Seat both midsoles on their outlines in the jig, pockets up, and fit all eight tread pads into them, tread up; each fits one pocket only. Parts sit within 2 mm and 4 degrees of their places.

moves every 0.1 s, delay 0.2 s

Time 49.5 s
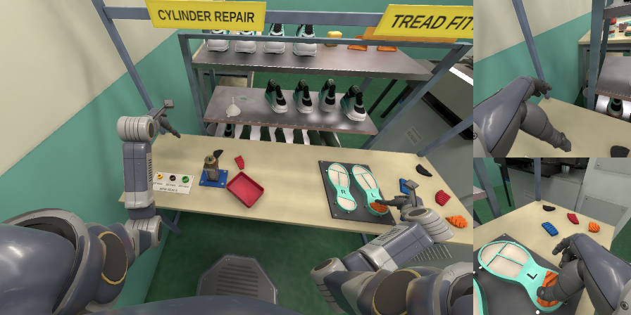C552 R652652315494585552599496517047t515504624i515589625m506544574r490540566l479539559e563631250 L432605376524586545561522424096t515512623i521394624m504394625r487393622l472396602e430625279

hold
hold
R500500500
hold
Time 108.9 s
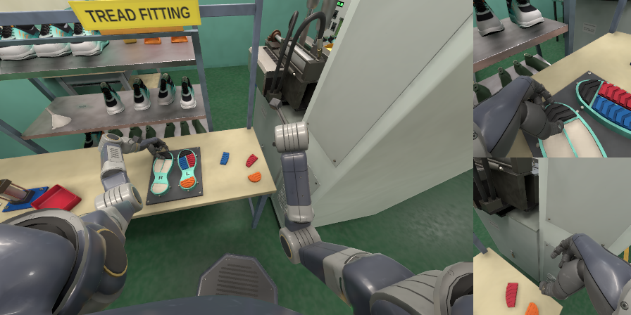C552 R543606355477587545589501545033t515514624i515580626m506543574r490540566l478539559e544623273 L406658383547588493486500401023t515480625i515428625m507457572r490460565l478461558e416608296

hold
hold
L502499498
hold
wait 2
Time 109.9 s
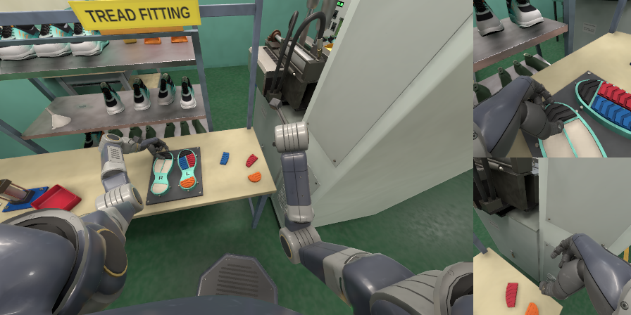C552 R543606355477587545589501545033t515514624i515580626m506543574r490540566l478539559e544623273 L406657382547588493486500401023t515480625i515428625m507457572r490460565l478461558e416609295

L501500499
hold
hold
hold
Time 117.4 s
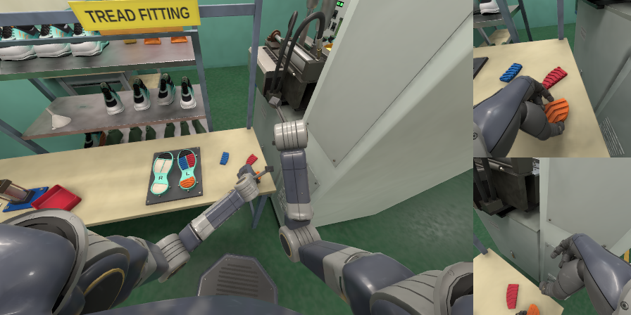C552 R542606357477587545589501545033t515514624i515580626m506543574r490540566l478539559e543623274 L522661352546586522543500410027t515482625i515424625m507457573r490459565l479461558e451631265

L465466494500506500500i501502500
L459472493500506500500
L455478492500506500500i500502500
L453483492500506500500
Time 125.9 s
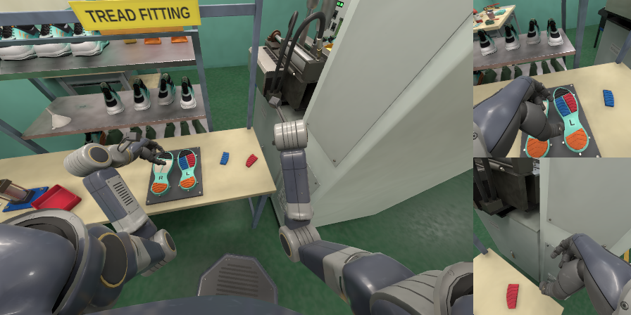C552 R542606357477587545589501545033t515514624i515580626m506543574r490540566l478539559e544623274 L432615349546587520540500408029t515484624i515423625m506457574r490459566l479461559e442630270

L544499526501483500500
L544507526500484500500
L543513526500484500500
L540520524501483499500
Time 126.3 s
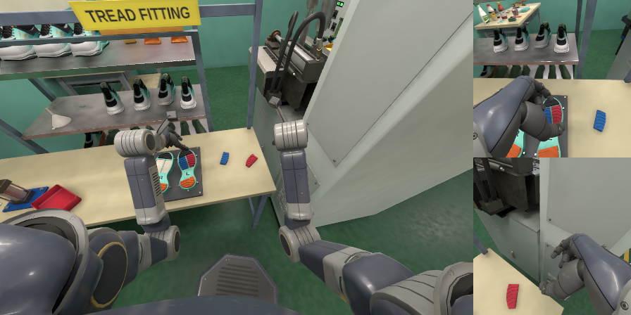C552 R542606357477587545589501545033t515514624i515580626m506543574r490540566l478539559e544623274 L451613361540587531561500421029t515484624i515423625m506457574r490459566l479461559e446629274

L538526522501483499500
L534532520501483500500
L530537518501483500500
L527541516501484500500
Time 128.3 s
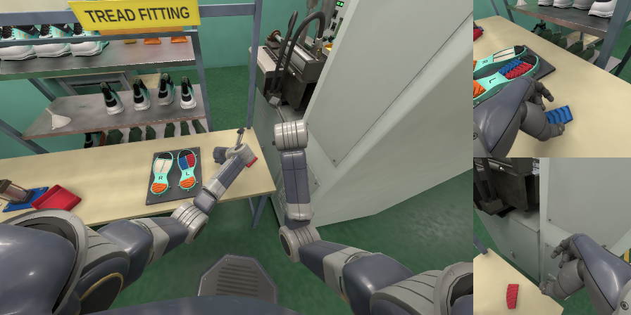C552 R542606357477587545589501545033t515514624i515580626m506543574r490540566l478539559e543623274 L483659382509586551599500483029t515484624i515423625m506457574r490459566l479461559e463622286

L500508499500501500500
L500516498
L500517498500501500500
L500512499
L500506499
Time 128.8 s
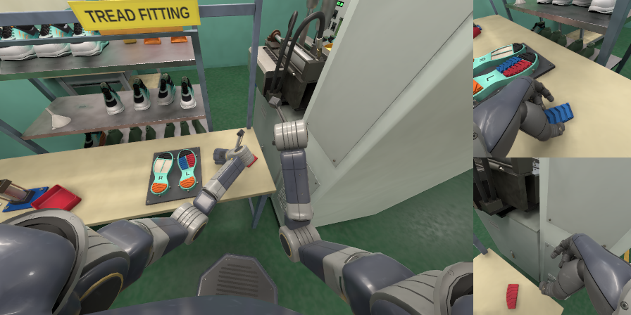C552 R542606357477587545589501545033t515514624i515580626m506543574r490540566l478539559e543623274 L483664382509586550598500482029t515484624i515423625m506457574r490459566l479461559e463622285

hold
hold
hold
L500499499t499494500i500504500
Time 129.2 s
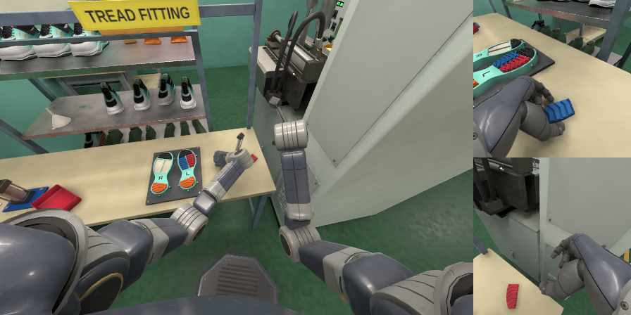C552 R542606357477586545589501545033t515514624i515580626m506543574r490540566l478539559e543623274 L483666382509586550598500482029t516483624i515423625m506457574r490459566l479461559e463623285

L500498499
Li500504500
Lt500495500i500504500
Lt500496500i500504500
Lt500499500i500501500
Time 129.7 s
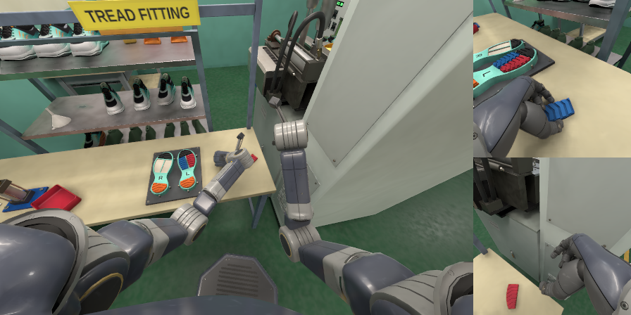C552 R542606357477587544589501545033t515514624i515580626m506543574r490540566l478539559e543623274 L483666382509586550598500482021t515477625i515427625m506457574r490459566l479461559e463623285

Lm500500499
Lr500500499l500500499
Lm500500498
hold
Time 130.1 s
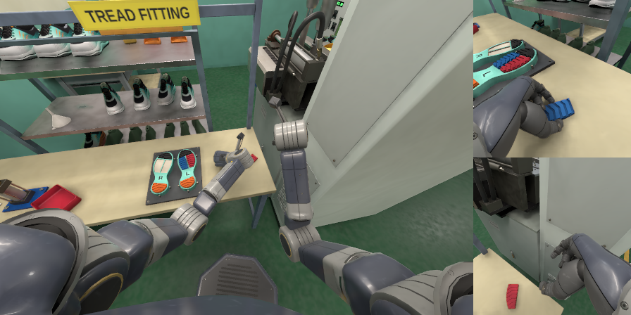C552 R542606357477587545589501545033t515514624i515580626m506543574r490540566l478539559e543623274 L483666382509586550598500482020t515477625i515428625m506457574r490459565l479461559e463622285

L500498499
hold
Lt500498500i500501500
hold
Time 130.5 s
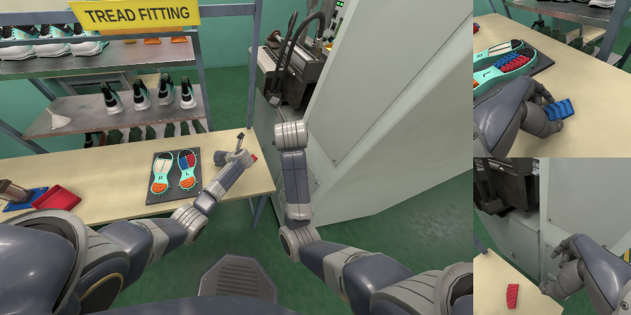C552 R542606357477587545589501545033t515514624i515580626m506543574r490540566l478539559e543623274 L483666382509586550598500482020t515477625i515428625m506457572r490459565l478461558e463622285

Li500502500
hold
L500493499
L499483499e497498503
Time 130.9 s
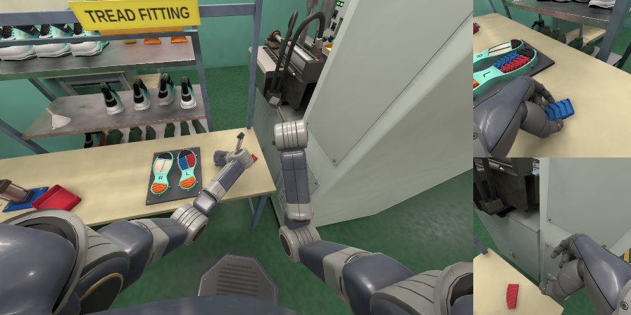C552 R542606357477587545589501545033t515514624i515580626m506543574r490540566l478539559e543623274 L483666382509586550598500482020t515477625i515428626m506457572r491459565l478461558e463622285

L490476496t500498499e492501500
L474474492500498500500
L460477489500497500500
L454482489
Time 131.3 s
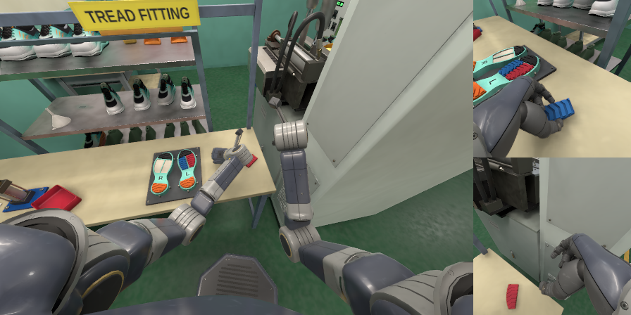C552 R542606357477587545589501545033t515514624i515580626m506543574r490540566l478539559e543623273 L478657380509586550599500483019t515476624i515428626m506457572r491459565l478461558e459624284

L453486488500498500500
L454488488500497500500
L453490488500497500500
L452492487501497501500
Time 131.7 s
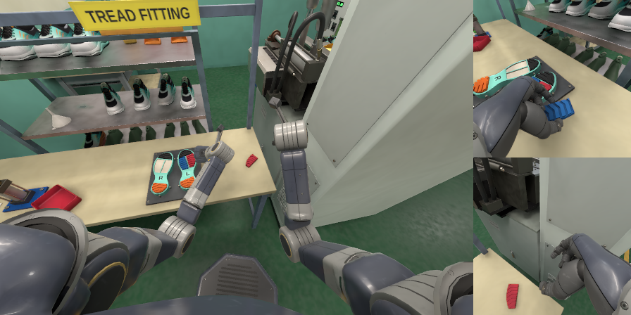C552 R542606357477587545589501545033t515514624i515580626m506543574r490540566l478539559e544623274 L460651376508586550599500486019t515476624i515428626m506457572r491459565l478461558e454627278

L453493487501497501500
L453494487500497500500
L452497488500497500500
L452500488500497501500
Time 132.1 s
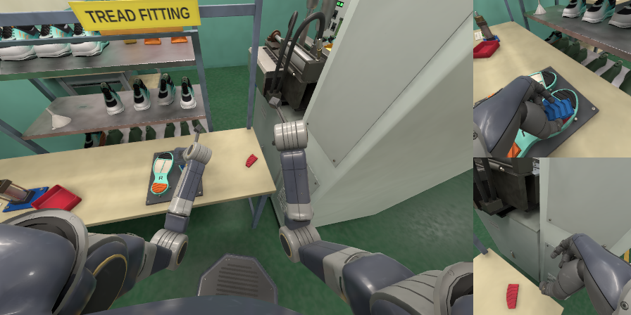C552 R542606357477587545589501545033t515514624i515580626m506543574r490540566l478539559e544623274 L436647370505586551600500490019t515476624i515428626m506457572r491459565l478461558e449630268

L454505487500497500500
L456512488500497500500
L467516491
L485516495501498501500
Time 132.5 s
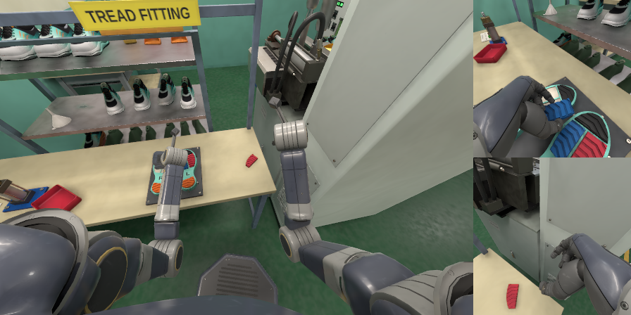C552 R542606357477587545589501545033t515514624i515580626m506543574r490540566l478539559e544623274 L416650366503586551600500495019t515476624i515428626m506457572r491459565l478461558e447631263

L498512498
L502504499500499500500
L501500499500499500500
hold
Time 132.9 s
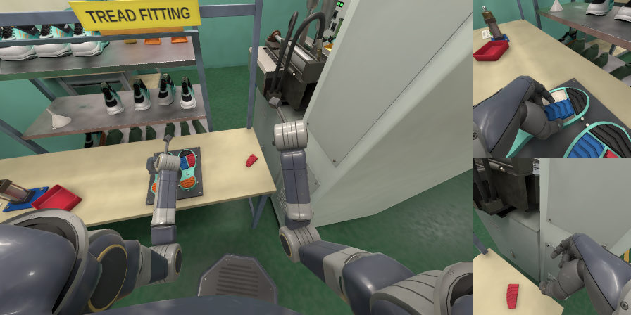C552 R542606357477587545589501545033t515514624i515580626m506543574r490540566l478539559e544623274 L412655365502586552600500496019t515476624i515428626m506457572r491459565l478461558e447632261

hold
L502501499
L503503500500499500500
L502504500
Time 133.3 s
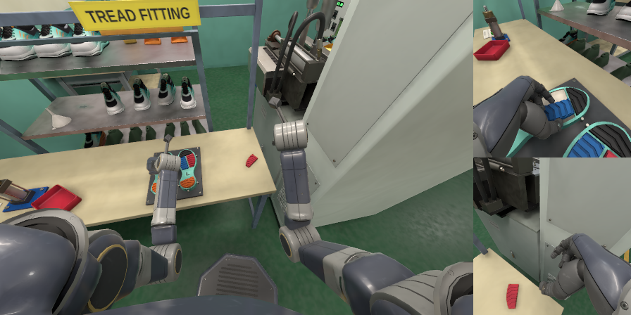C552 R542606357477587545589501545033t515514624i515580626m506543574r490540566l478539559e544623274 L412655365501586552600500497019t515476624i515428626m506457572r491459565l478461558e447632261

L501504500
L500504499
L500503499
L500502499
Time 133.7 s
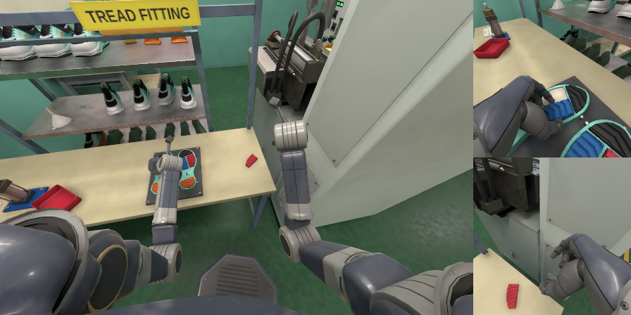C552 R542606357477587545589501545033t515514624i515580626m506543574r490540566l478539559e544623274 L412657365501586551600500498019t515476624i515428626m506457572r491459565l478461558e447632261

hold
hold
Lt500499500
Li500501500
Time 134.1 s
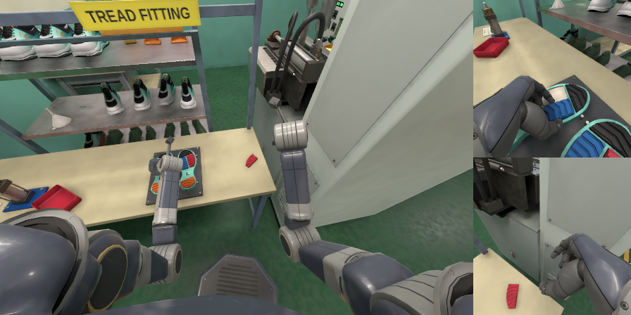C552 R542606357477587545589501545033t515514624i515580626m506543574r490540566l478539559e544623274 L412658365501586552600500498019t515477624i515428626m506457572r491459565l478461558e447632261

Lt500501500i500499500
L501498499t500502500i500498500
Lt500503500i500496500
Lt500503500i500497500
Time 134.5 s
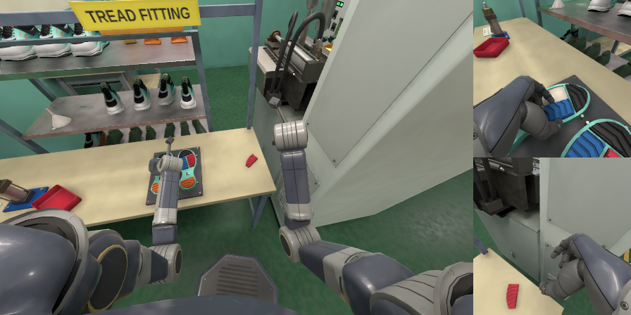C552 R542606357477587545589501545033t515514624i515580626m506543574r490540566l478539559e544623274 L412658365501586551600500498021t515477624i515427626m506457572r491459565l478461558e447632261

L500499499i500499500m500500501r500500501l500500501
Lt500502500
Lm500500502
hold
L500498499
L501490499
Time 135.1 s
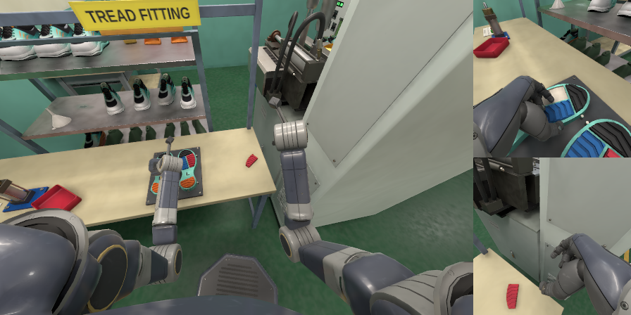C552 R542606357477587545589501545033t515514624i515580626m506543574r490540566l478539559e544623274 L412658365501586552600500498026t515481624i515424626m506457574r491459566l478461559e447632261

L501482499
L501486499
hold
hold
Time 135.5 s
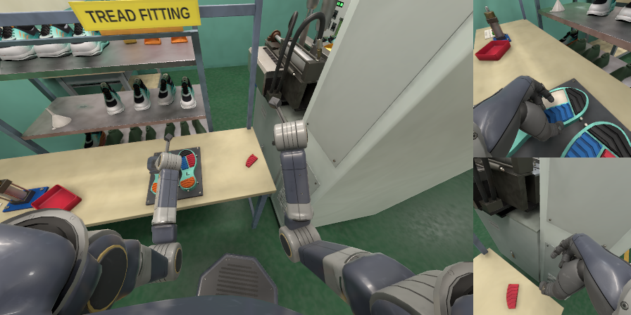C552 R542606357477587545589501545033t515514624i515580626m506543574r490540566l478539559e544623274 L412653365501586552600500498026t515481624i515424626m506457574r491459566l478461559e447632262

hold
L512494501500508500500t501509500i500492500
L523489502500516500500t501517500i500484500
L528489503500518500500t500522500i500479500
L530493503500518500500i500485500
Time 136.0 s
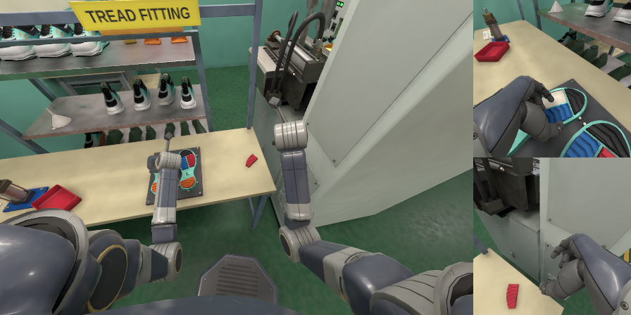C552 R542606357477587544589501545033t515514624i515580626m506543574r490540566l478539559e544623274 L414652365503586551600500493029t515483624i515423626m506457574r491459566l478461559e447632261

L530495504500518500500
L530496504500518500500
L530498504500519500500
L530498504501519499500
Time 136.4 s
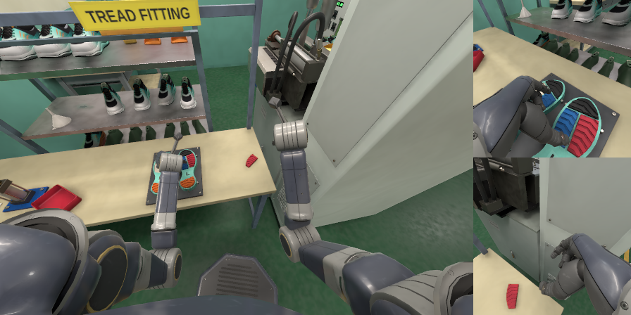C552 R542606357477587545589501545033t515514624i515580626m506543574r490540566l478539559e544623274 L429648367519586548593500463061t515505624i515401626m506457574r491459566l478461559e448632258

L530498504501518499500
L530499504500518500500
L530499504500518500500
L530499505500518500500
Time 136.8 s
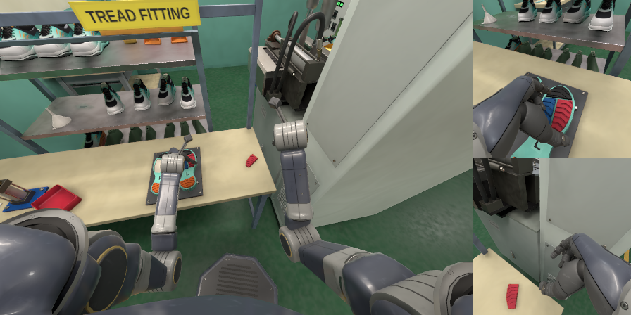C552 R542606357477587545589501545033t515514624i515580626m506543574r490540566l478539559e544623274 L443648369532586541579500438062t515505624i515401626m506457574r491459566l478461559e448632257

L530500505500518500500
L531500504500518500500
L531500504500519499500
L530501504500519499500
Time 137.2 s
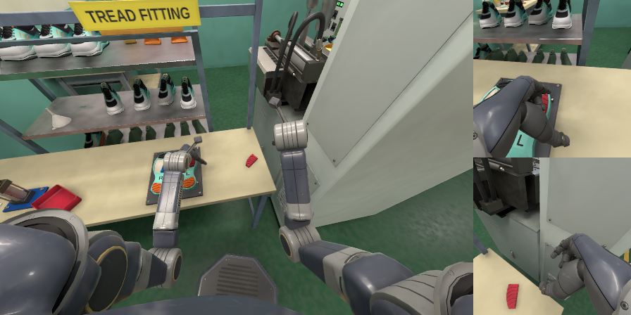C552 R542606357477587545589501545033t515514624i515580626m506543574r490540566l478539559e544623274 L457648371541586530559500419062t515505624i515401626m506457574r491459566l478461559e447632260

L529501505501518500500
L531501505501518500500
L531502504500518500500
L530502504500518500500
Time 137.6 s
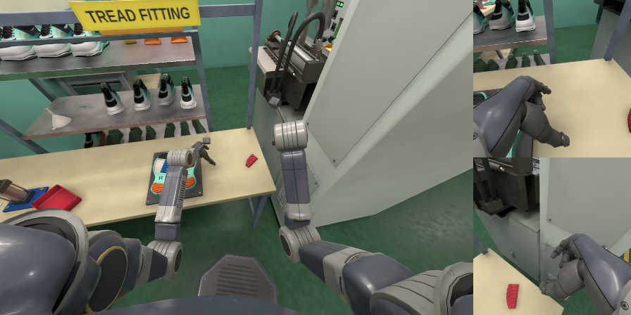C552 R542606357477587545589501545033t515514624i515580626m506543574r490540566l478539559e544623274 L469649373548586519537500407062t515505624i515401626m506457574r491459566l478461559e447631264

L531502505500518499500
L531503505500518499500
L530503505500518500500e496493524
L531503505500518500500e496491525
